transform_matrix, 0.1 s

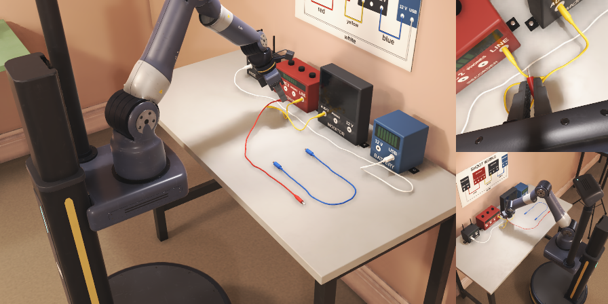R 608 92 886, 40 -14 -91, -32 -95 0, 8. Base. Camera -346 -1253 1797, 40 72 -56, 86 -51 -5
matrix: 0.858 -0.325 0.397 0.608 -0.293 -0.946 -0.140 0.092 0.421 0.004 -0.907 0.886; gripper: 0.008
base: 0.000 0.000 0.000

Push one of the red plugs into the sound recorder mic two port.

matrix: 0.899 -0.129 0.418 0.622 -0.119 -0.992 -0.051 0.153 0.421 -0.004 -0.907 0.885; gripper: 0.000
